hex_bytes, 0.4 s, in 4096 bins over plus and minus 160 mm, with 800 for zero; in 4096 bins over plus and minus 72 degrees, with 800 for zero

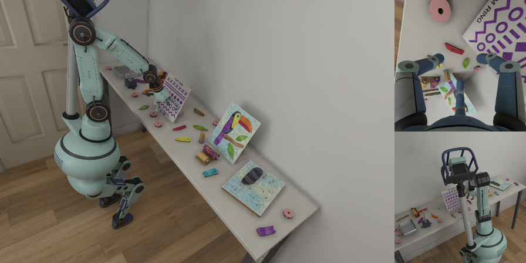R -37 841 1201, 44 89 15, 64 -42 64, 70, tips 0 -43 145, 37 22 145, -37 21 145. Base. Camera 981, 9 63 77, 99 -15 0

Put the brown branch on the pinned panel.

80080080080080080082080080080080080080080080080081397A80D
